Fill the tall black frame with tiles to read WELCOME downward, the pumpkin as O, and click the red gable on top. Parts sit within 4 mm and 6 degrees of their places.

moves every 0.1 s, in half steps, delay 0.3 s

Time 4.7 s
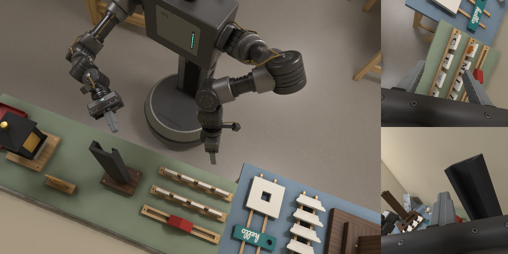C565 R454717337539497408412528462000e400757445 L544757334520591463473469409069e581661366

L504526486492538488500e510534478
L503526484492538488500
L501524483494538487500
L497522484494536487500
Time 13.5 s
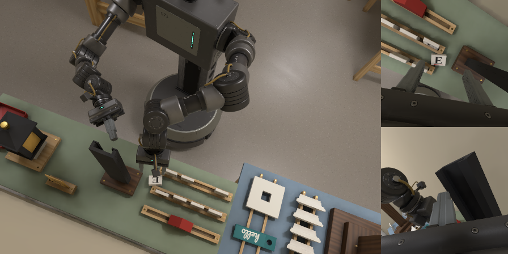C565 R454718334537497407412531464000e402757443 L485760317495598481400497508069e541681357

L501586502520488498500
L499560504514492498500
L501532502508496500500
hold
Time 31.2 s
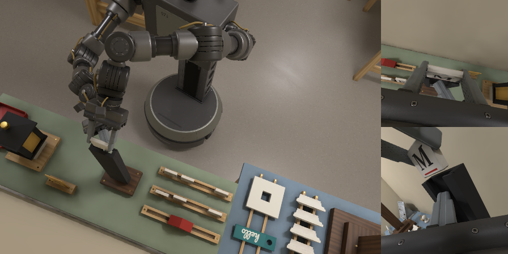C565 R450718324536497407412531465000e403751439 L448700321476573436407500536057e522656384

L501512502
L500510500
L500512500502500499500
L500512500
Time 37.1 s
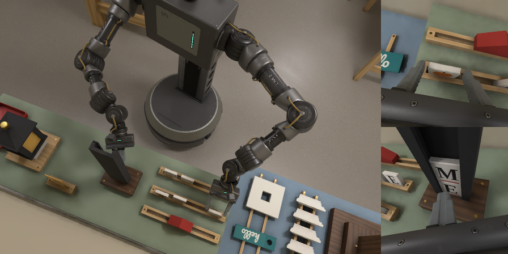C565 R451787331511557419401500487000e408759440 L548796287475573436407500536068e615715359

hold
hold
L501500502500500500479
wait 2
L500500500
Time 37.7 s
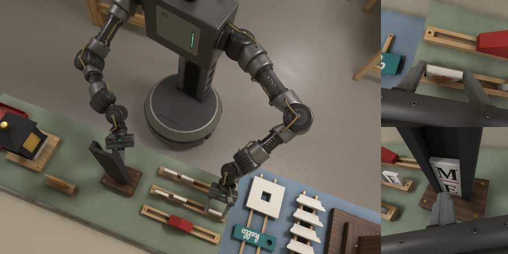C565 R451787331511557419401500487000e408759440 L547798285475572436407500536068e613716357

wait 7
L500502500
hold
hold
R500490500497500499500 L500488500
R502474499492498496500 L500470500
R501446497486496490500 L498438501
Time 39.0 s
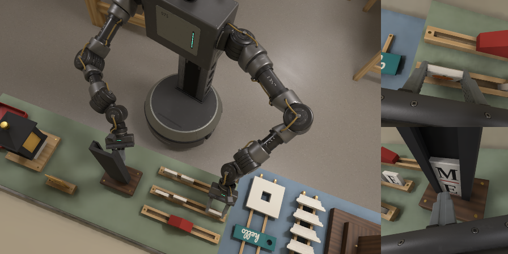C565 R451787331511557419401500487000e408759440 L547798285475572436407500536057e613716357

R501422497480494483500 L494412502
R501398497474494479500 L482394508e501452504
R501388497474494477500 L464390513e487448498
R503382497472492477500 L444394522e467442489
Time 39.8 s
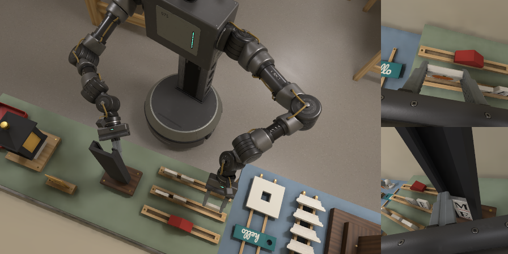C565 R452756330526531409404517478000e401757444 L538768289475572436407500536057e611702358

R502384499472494477500 L422408531
R499398498474494479500 L422408531e424428499
R499418496480496483500 L420408531
R494440487489498491500 L421410529
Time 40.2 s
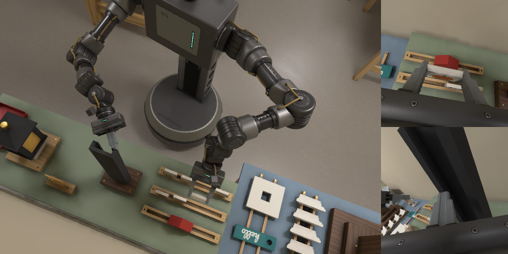C565 R452732330534508406409527469000e400755444 L522750295475572436407500536057e598691355

R493460479 L422410531
R492474473 L421410529e419426523
R490488476 L422410531e418418534
R491494486 L420406531e418422540
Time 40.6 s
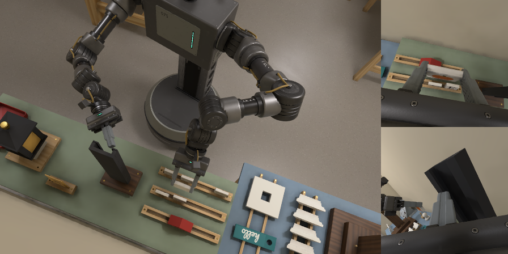C565 R451719328536497407412531465000e401752442 L507732300475572436407500536057e583678356

L420408533e419426548
L422410531e417434551
L420412531e415436558
L414420533e410446560
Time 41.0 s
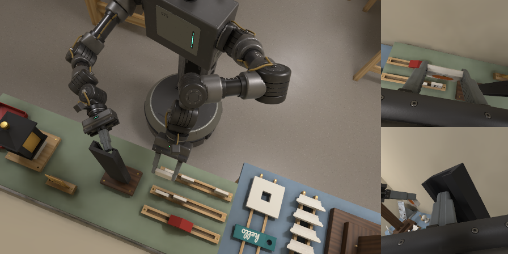C565 R450718324536497407412531465000e402750440 L491714306476573436406500535057e567663363

L404434536e399460559
L394458537
L390480538
L396504535
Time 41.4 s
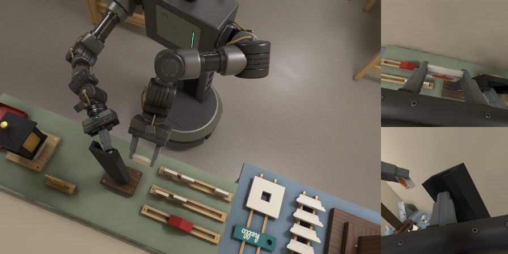C565 R450718324536497407412531465000e402750440 L474699313476573436406500535057e549652375

L407518531
L430520524
L457514516
L480506508
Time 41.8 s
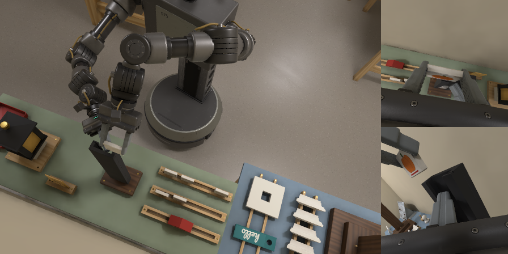C565 R450718324536497407412531465000e402750440 L454698319476573436406500535057e528654382

hold
L500500500
hold
hold
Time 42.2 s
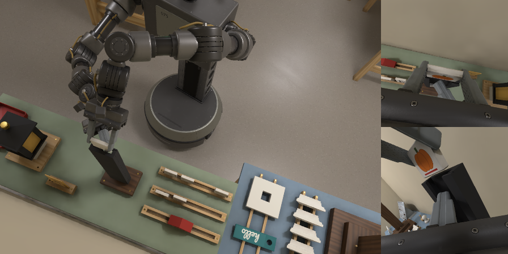C565 R450718324536497407412531465000e402750440 L448700321476572436406500535057e523656384

L500502500
L502506499
L502510499
L500510500
L501512502
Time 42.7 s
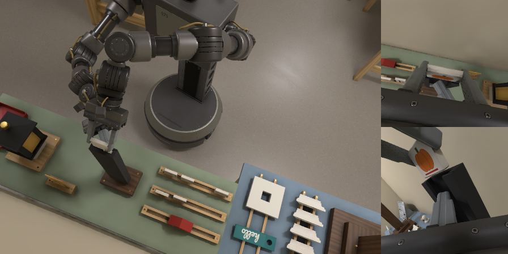C565 R450718324536497407412531465000e402750440 L448700321475572436407500535057e523656384

L501510502
L500510500
L500510500
L500512500
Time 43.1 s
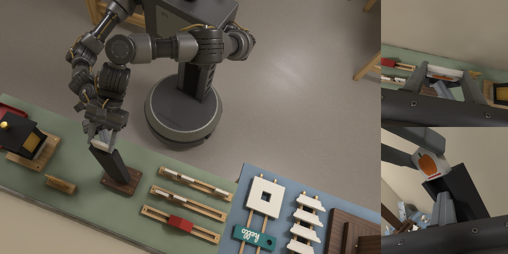C565 R450718324536497407412531465000e402750440 L448702321475572436406500535057e523656383

L500512500
L500512500
L500512500
L500508500
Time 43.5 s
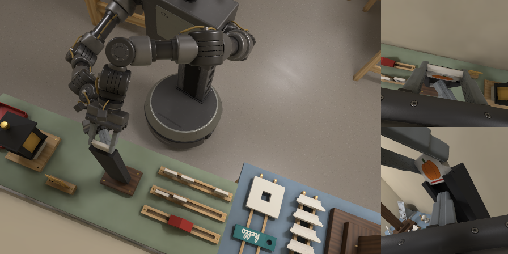C565 R450718324536497407412531465000e402750440 L448704321475572436407500536057e523657382

hold
hold
L500500500500500500511
hold
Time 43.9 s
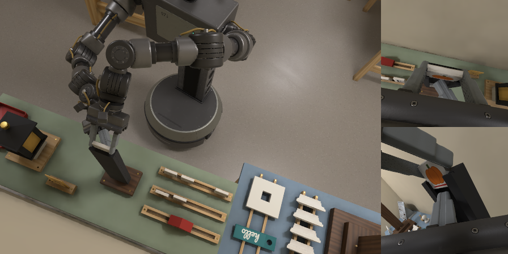C565 R450718324536497407412531465000e402750440 L448706321475572436407500535057e523658381

hold
hold
R500502500 L503498501
R500512500503500503500 L504488507
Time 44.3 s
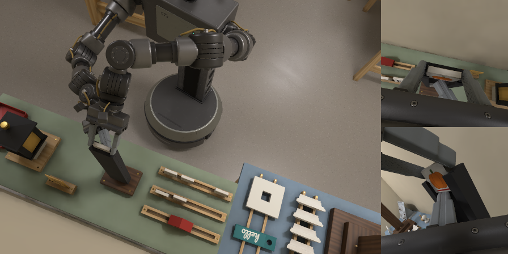C565 R450718324536497407412531465000e402750440 L448706321475572436406500535068e523658381

R500526500507502508500 L511476513
R498550501515506514500e501504502 L526466517
R498572501521510521500e501504502 L548464512e548464506
R498588501524510524500 L577472499e578456501
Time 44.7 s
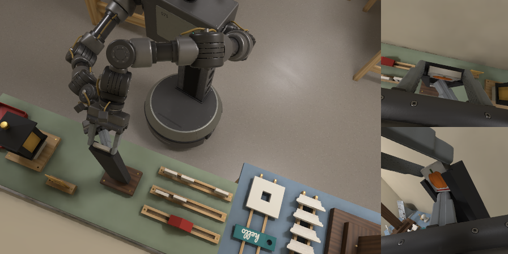C565 R450720324536499407411530466000e401750440 L448704322475572436407500535068e524657382

R500594500527510525500 L603486487e601462487
R499596503529508525500 L617504480e615478472
R499598503531508524500 L621518479502500499500
R498598501531508524500 L618534482
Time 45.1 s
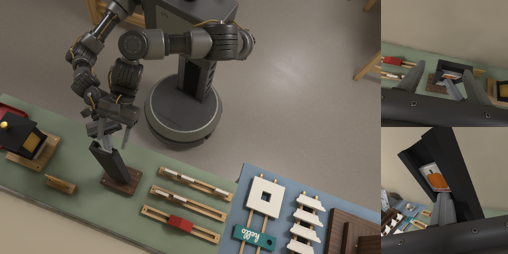C565 R449736324528518406405520475000e401750440 L462699323476572435406500535068e538649381

R498598501530508522500 L612548484
R499600503529506520500 L603564487502500499500
R497600503529504518500 L597576489
R499584503524504516500 L593584490
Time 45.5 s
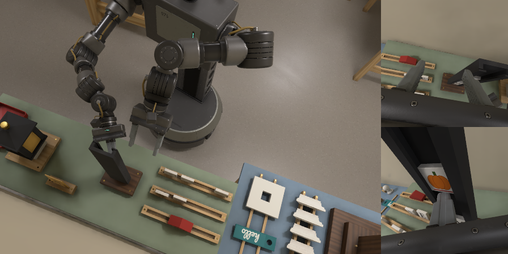C565 R449755325519540410402509483000e404748438 L485705320475572436407500536068e561650374

R499562503518502511500 L591584490
R502538508510502505500 L589584491501500497500
R503522510 L589584491
R503512518 L589584491502500499500
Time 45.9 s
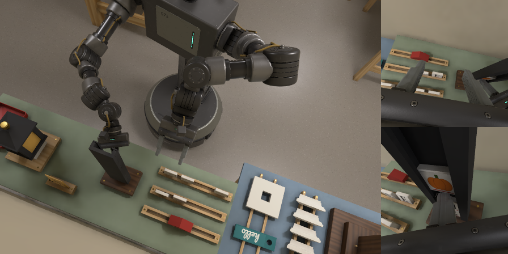C565 R449772325511556418401500487000e408748435 L504721317475573436407500536068e580659367

R507506523 L589586491
R510500526 L589586491502500499500
R512496524 L589584491
R505496515 L591586490e592602499
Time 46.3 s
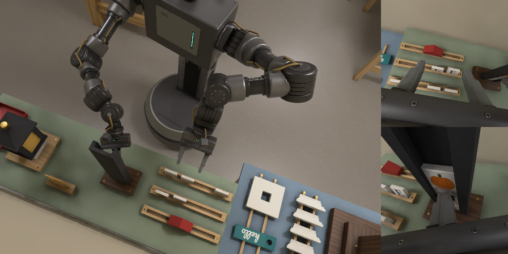C565 R449775328510557419401500487000e407750436 L521737316476573437407500536068e597671363

L589584491e593606509
L589586491502498499500e592606519
R500500500 L587588491e587600531
L577594493
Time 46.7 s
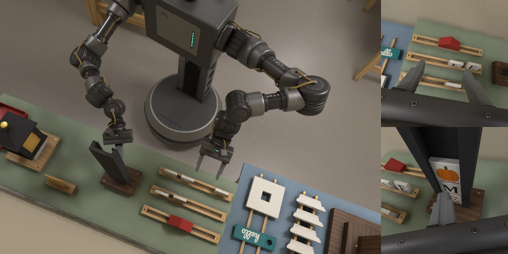C565 R451775331510557419401500487000e406751437 L537752314476574437407500536068e610684363

L563602493
L542604495
L527598498
L513576500
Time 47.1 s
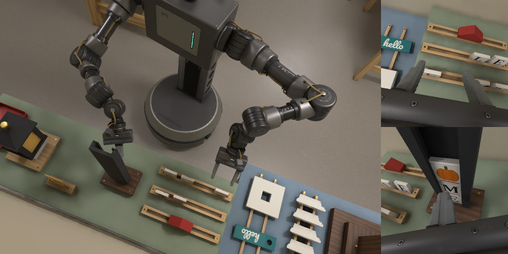C565 R451775331510557419401500487000e406751437 L554773312477575438406500535068e629708370

L503548501
L498522501500502500500
hold
hold
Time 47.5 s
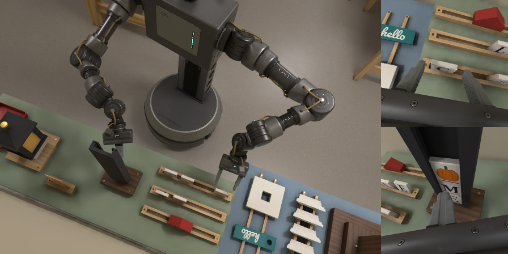C565 R451775331510557419401500487000e406751437 L558788312477575438406500535068e632714371

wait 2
L496508495
L495518489e493512492
L492532480e485514486
L490540476e481516485
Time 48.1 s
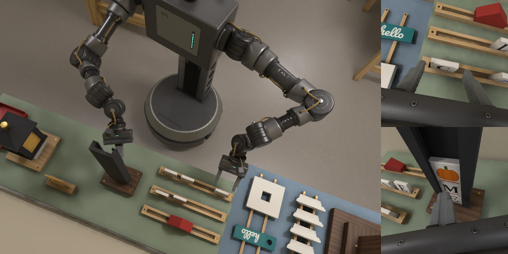C565 R451775331510557419401500487000e406751437 L558789312476575438407500536068e631715371

L490534476
L493526483
L495512491
hold
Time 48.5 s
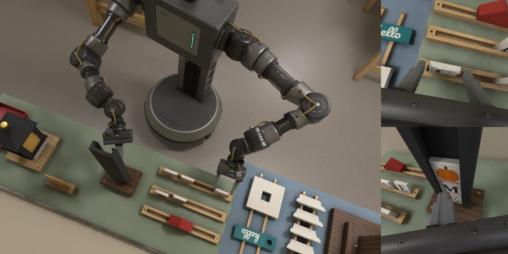C565 R451775331510557419401500487000e406751437 L556796308476575438407500536068e628717368

hold
L501498502500500500479
hold
hold
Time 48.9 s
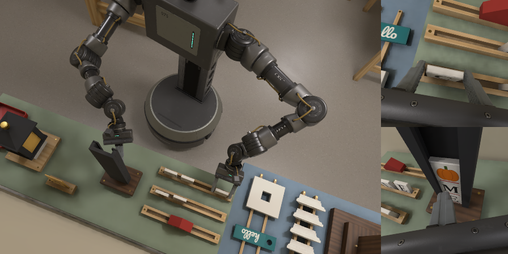C565 R451775331510557419401500487000e406751437 L555798306476575438407500536068e627718367

hold
hold
hold
R500486500497498497500 L500486500
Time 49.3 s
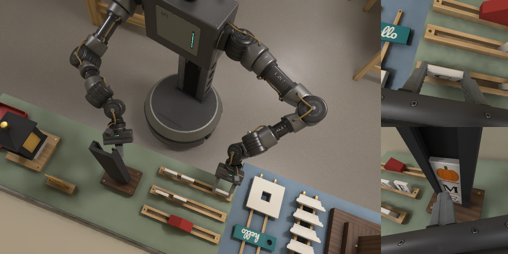C565 R451775331510557419401500487000e406751437 L555798306476575438407500536057e627718367

R502468499491498492500 L500468500
R501440497483496484500 L498436501
R503418497475494481500 L494412502
R501402497469492476500e478512524 L478394503
R503396497469492474500e483514520 L458390505
R501398497469492474500 L437396505
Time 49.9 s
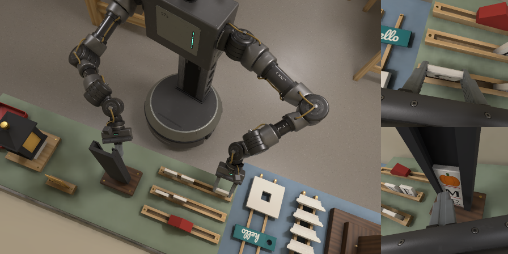C565 R451767331516550415401506485000e403751440 L555790306476575438407500536057e629715368

R501396496467492475500 L422404506e426430458
R501396497467492475500 L414406508e413422458
R502398499469492476500 L413408509
R502398499469492476500 L411408509
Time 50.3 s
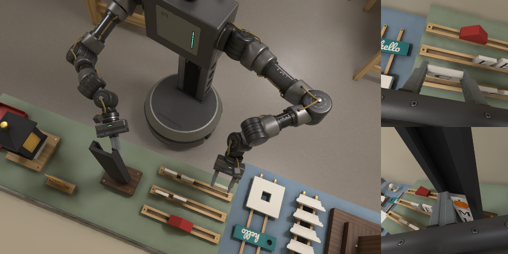C565 R452747330527528408404519477000e400753443 L547770307476575438407500536057e620705363

R501406497472492477500 L413410508e409418482
R496428489481496485500 L413410508e410410495
R492450480491498492500 L413410508e412404507
R490470474 L415410510e412410515
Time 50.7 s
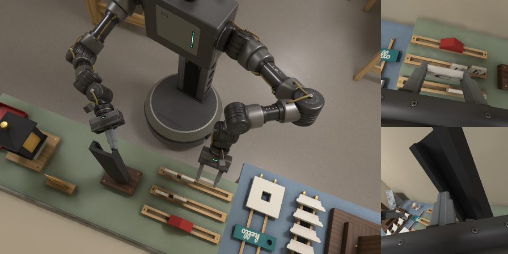C565 R452727330535504406410528467000e400754443 L530752309476575438407500536057e603690357

R490484474 L414408508e414420519
R493494483 L415410510e416424526
L415410510e415424535
L415410510e415434537
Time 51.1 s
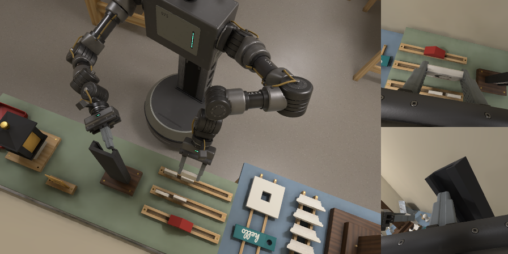C565 R451718326537497407412531464000e402750440 L513734310477575438407500536057e586672359

L415410510e413444538
L413410508e412442546
L413414508e407446552
L406420513
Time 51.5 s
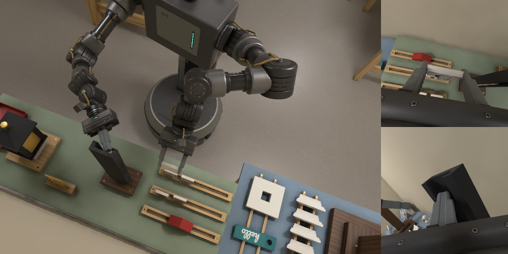C565 R450717324537497407412531464000e402750440 L498719311477575438406500535057e573662364

L399434519
L390456524
L385480528
L390504530
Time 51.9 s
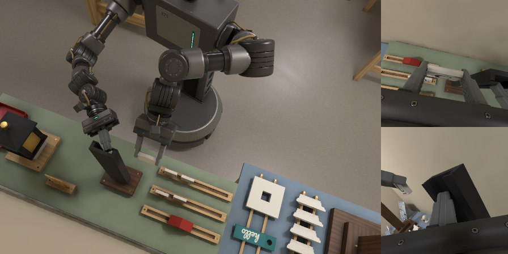C565 R450717324536497407412531464000e402750440 L478700314477575438407500536057e549651376

L403518530
L429518522
L454514514
L481506506
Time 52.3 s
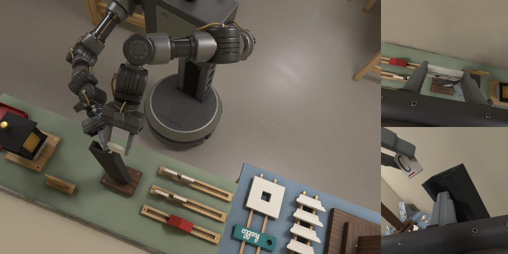C565 R450717324536497407412531464000e402750440 L456697319477575438406500535057e527654383

hold
hold
hold
hold
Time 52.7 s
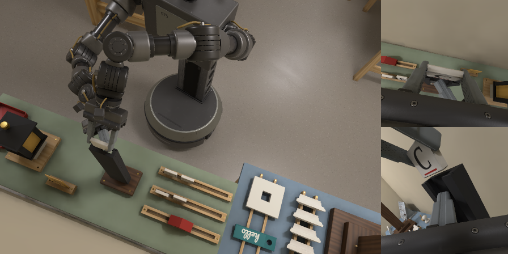C565 R450717324536497407412531464000e402750440 L448700321477575438406500535057e521656385

L499502503
L501506502
L501510502
L500512500
L500512500
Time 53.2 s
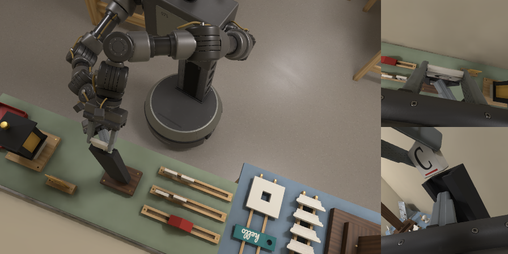C565 R450717324536497407412531464000e402750440 L448700322477575438407500536057e521656385

L500510500
L501510502
L500510500
L500512500
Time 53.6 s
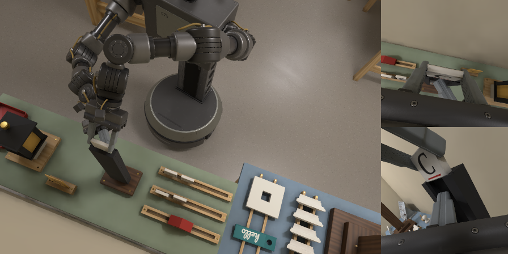C565 R450717324536497407412531464000e402750440 L448702322477575438407500535057e521657384

L500512500502500499500
L500512500
L500512500
L500510500
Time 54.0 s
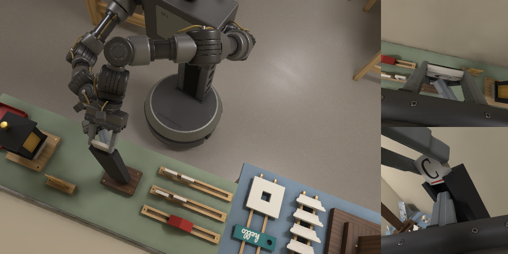C565 R450717324536497407412531464000e402750440 L448705321477575438407500536057e522658383

hold
hold
hold
L501498502500500500511
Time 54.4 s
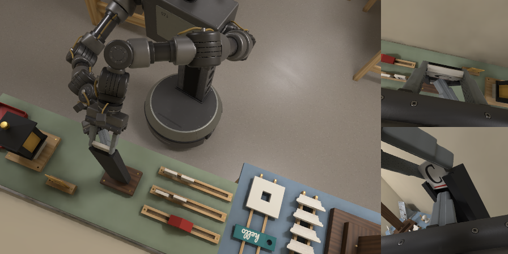C565 R450717324536497407412531464000e402750440 L448707321477575438407500535057e522658382

hold
hold
hold
R500502500 L502498499
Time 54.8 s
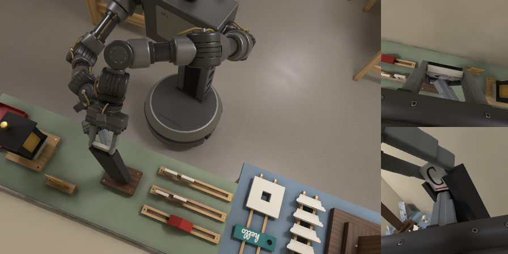C565 R450717324536497407412531464000e402750440 L448707322477575438407500536068e522658382

R500512500503502503500 L504488505
R500528500507504508500 L510478512
R499550503513506515500 L524466518
R499570503519508521500 L546464513e549464503
R499586503524510524500 L578470501e581462489
